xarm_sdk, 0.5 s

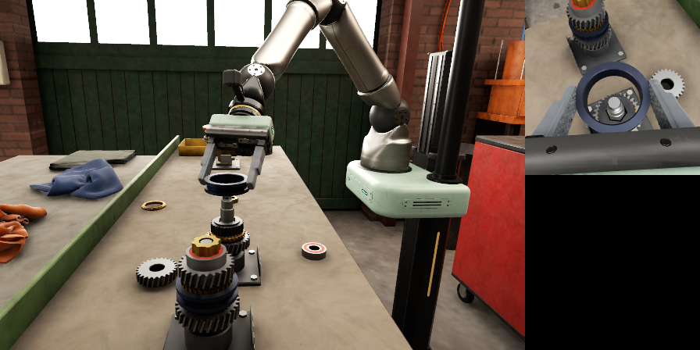R 526 477 168, 25 70 -67, 94 -34 0, 72. Base. Camera 519 1034 328, -9 -96 -27, -100 9 2
arm.set_servo_cartesian([525.6, 476.8, 168.3, -179.6, -47.9, 69.9])
arm.set_gripper_position(555)
base.move(0.0, 0.0, 0.0)

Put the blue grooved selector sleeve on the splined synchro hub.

arm.set_servo_cartesian([525.7, 475.4, 126.4, -179.6, -48.0, 69.9])
arm.set_gripper_position(478)
